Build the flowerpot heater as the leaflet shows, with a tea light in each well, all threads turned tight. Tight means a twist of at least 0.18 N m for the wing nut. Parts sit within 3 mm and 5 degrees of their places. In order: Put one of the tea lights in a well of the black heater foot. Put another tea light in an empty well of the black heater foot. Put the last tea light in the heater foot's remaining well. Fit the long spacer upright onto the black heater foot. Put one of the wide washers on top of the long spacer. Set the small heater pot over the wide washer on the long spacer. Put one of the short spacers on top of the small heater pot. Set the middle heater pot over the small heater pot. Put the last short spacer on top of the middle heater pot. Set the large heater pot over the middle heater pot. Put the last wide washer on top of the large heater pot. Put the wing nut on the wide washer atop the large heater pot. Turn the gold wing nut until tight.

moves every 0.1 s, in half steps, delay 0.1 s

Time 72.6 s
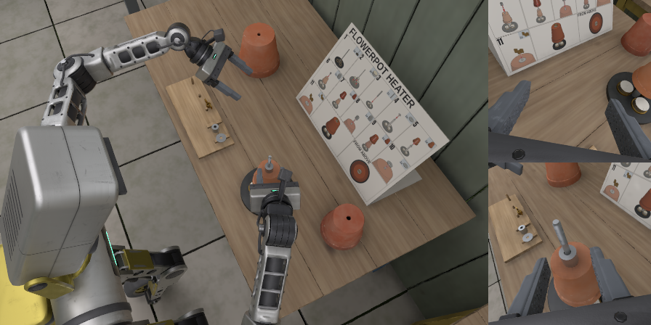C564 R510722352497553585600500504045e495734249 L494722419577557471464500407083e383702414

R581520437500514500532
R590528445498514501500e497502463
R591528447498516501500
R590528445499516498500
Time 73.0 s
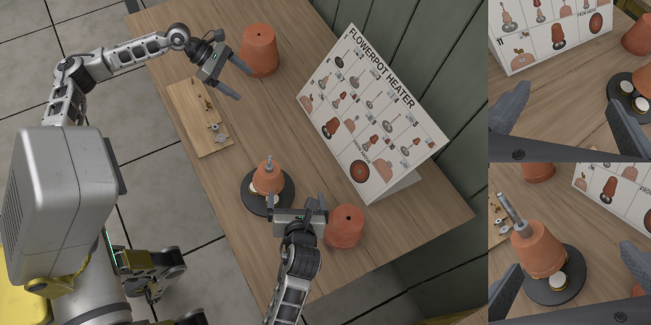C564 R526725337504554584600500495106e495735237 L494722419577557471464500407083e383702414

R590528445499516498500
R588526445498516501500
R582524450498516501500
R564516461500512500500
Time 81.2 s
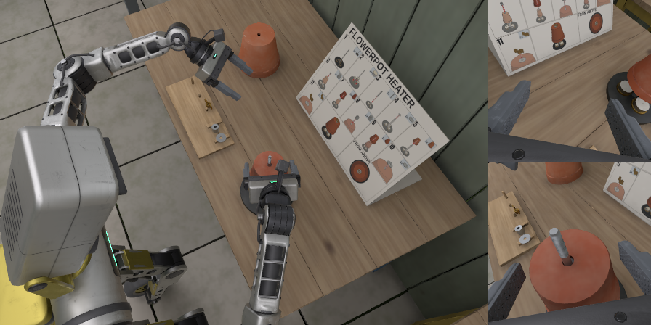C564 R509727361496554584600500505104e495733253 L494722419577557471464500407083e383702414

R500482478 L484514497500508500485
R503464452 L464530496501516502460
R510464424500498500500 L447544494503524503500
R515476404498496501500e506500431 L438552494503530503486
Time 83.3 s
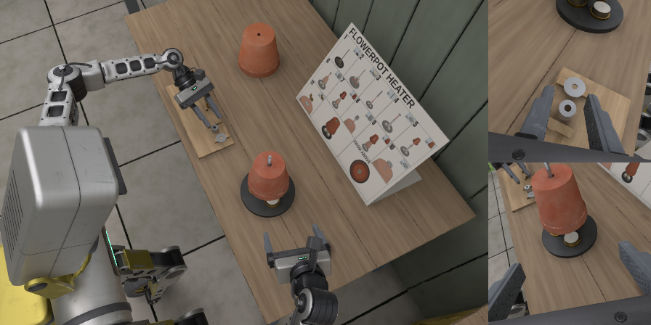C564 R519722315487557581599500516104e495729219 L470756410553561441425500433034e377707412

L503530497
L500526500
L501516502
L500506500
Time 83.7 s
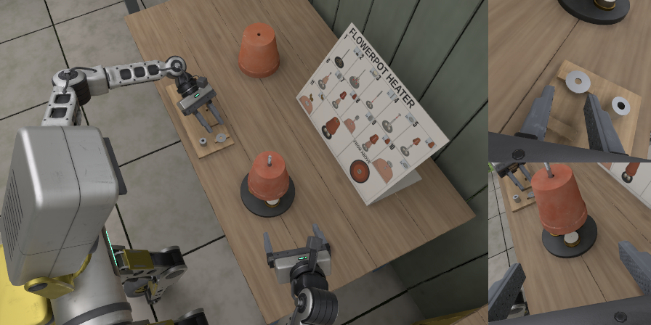C564 R519722315487557581599500516104e495729219 L470762409553561441426500433034e378710411

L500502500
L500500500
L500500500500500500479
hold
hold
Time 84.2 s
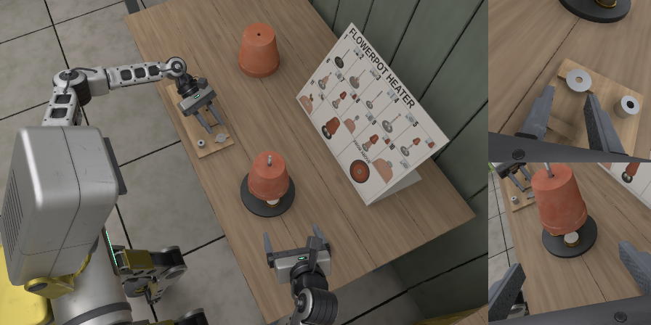C564 R519722315487557581599500516104e495729219 L470763409553561441425500433023e378711411

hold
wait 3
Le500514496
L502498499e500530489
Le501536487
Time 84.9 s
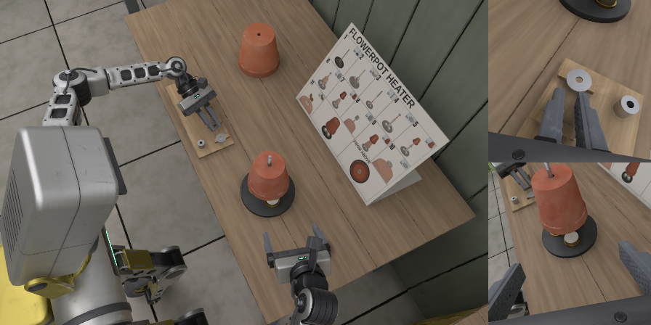C564 R519722315487557581599500516104e495729219 L471762409553561441426500433013e378712411

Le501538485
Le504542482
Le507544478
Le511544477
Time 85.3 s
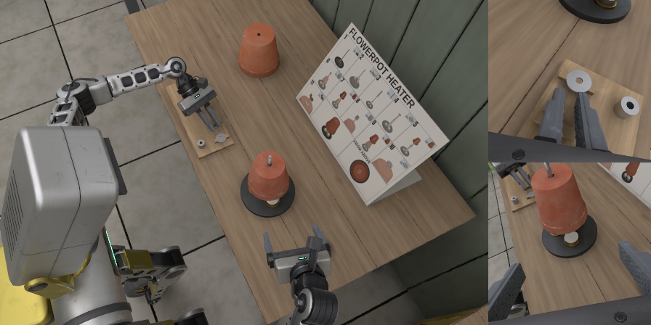C564 R519722315487557581599500516104e495730219 L471762409553561441426500433013e378721407

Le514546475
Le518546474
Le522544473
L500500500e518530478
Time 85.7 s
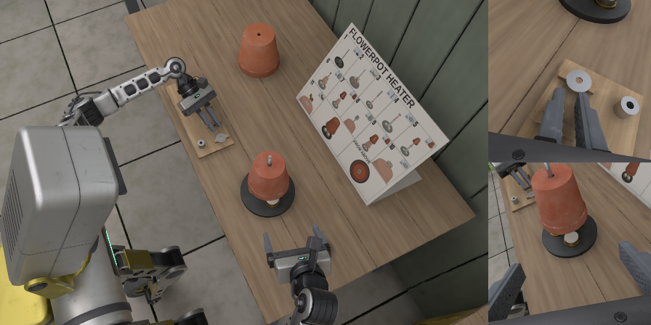C564 R519722315487557581599500516104e495730219 L471763409553561441426500433013e381731402

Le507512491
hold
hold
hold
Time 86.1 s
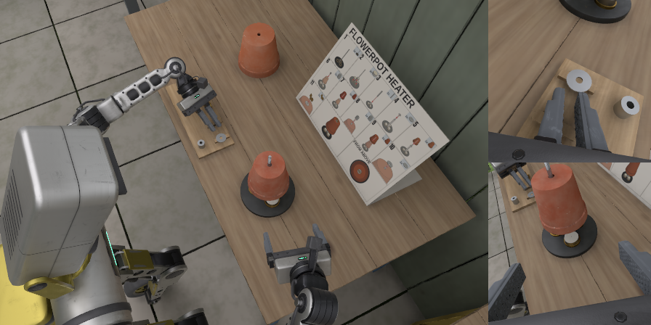C564 R519722315487557581599500516104e495729219 L470763409553561441426500433013e383735399

L500496500500500500521
L500490500
L500474500
L498458501
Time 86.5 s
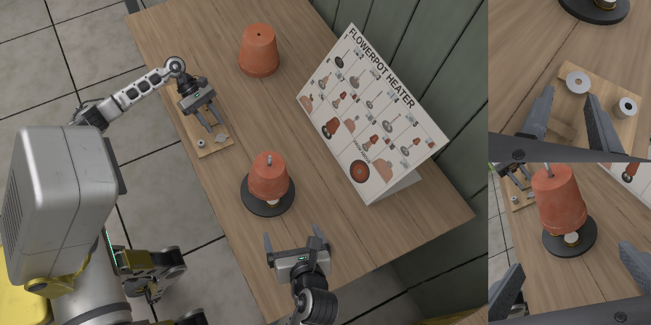C564 R519722315487557581599500516104e495729219 L470761409553561441426500433034e383734399

L491442505500498500500
L485430510500496500500
L478418515500494500500
L474410516500492500500e480472514
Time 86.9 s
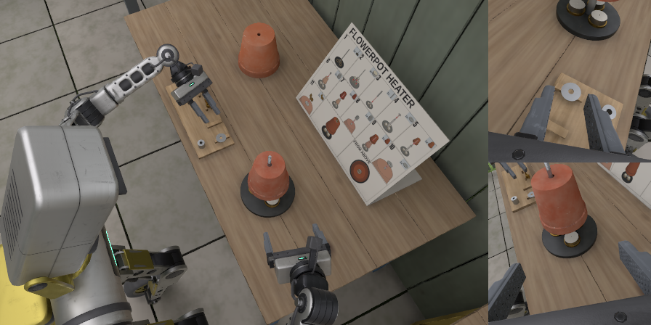C564 R519722315487557581599500516104e495729219 L468747411554562443427500431034e381730402

L469408514500488500500
L466412511500484500500
L460424500500478500500
L455444487498472501500e451510478
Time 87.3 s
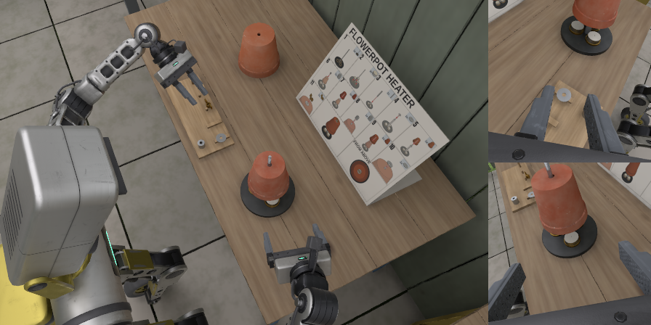C564 R519722315486557581599500517104e495729219 L461727414560562450435501424034e374723405

L458480473497468499500
L463516465499468498500
L478552464500474500500
L492578462500482500500
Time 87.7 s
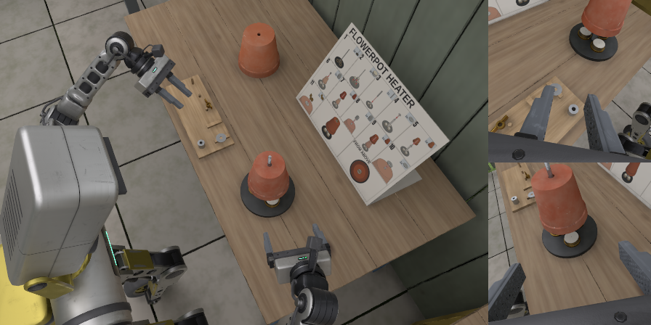C564 R519722315486557581599500517104e495729219 L452726407571561465455501411034e364730396

L502588465500488500500
L503584469500492500500
L504562477500494500500
L503540484
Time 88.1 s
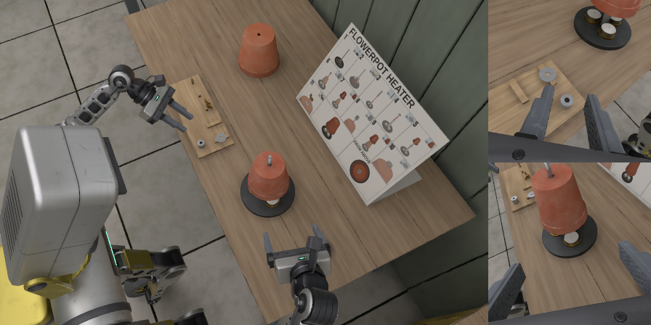C564 R519722315486557581599500516104e495729219 L452744400574561471463500407034e358741381

L502520493500498500500
hold
hold
hold
L513516495
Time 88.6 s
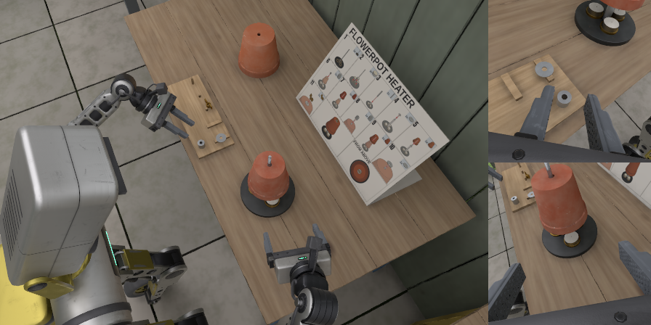C564 R519722315487557581599500516104e495729219 L452747399574561472465501406034e357743377

L528534489
L534542489
L533542490
L521540492
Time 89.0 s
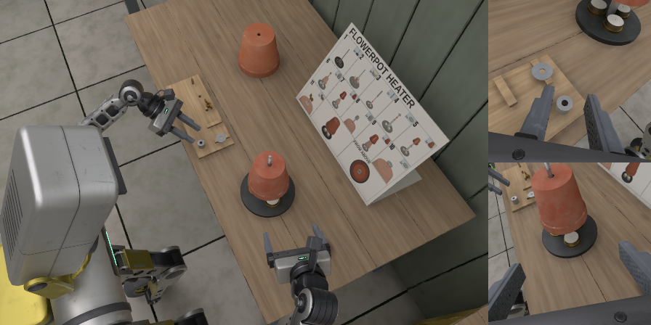C564 R519722315487557581599500516104e495729219 L457754397574561472465500406034e359745377

L511534496
L504530499
L500526500
L498516501
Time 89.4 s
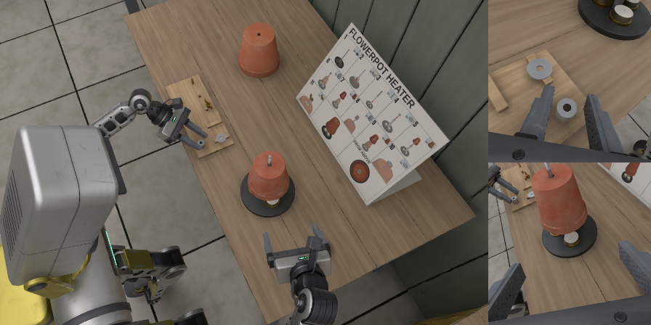C564 R519722315487557581599500516104e495729219 L461761396574561472465500406034e361747375

L500506500
hold
hold
L500500500500500500479
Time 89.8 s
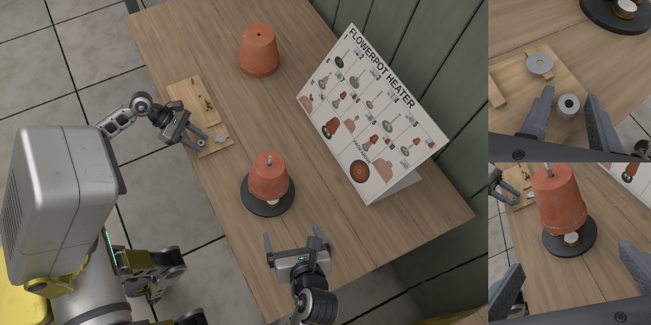C564 R519722315487557581599500516104e495729219 L461764396574561472465500406034e360747374

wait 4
L500500500500500500490
hold
hold
L500474500e505500509
L504448499e508494521
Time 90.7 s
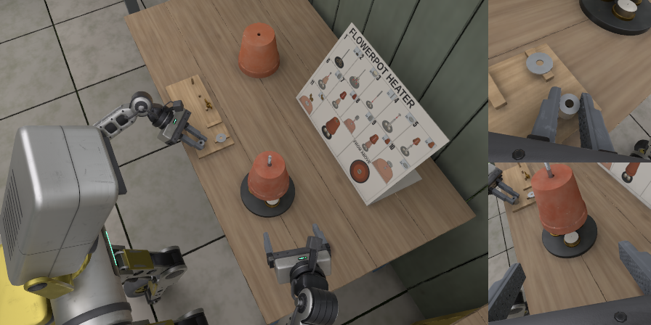C564 R519722315487557581599500516104e495729219 L461764396574561472465500406021e360747374

L515436490e516490530
L529432476498502501500e529490536
L548430463500504500500e545490545
L562428455500504500500e560488550
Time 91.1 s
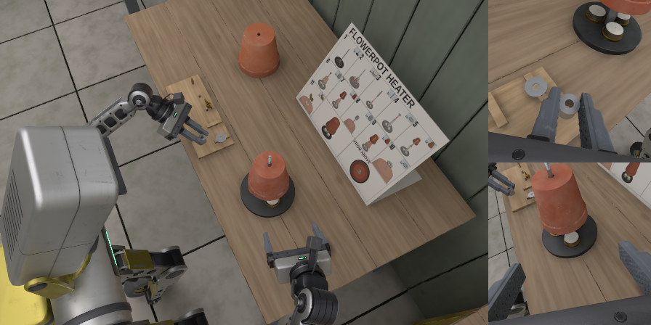C564 R519722315487557581599500516104e495729219 L464751393574562472464500407021e364745380

L566428449500504500500e572486550
L566428449500504500500e582484548
L565428452499504498500e591480543
L565428452499504498500e598478534
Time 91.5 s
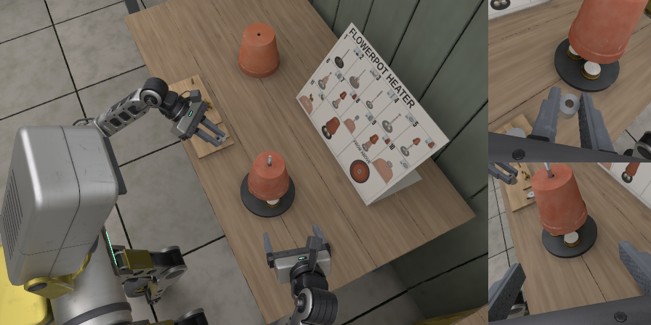C564 R519722315487557581599500516104e495729219 L478735383572562470461500408021e380742391

L566426449e607474524
L567426451500504500500e613468515
L565428452
L560434456499504498500
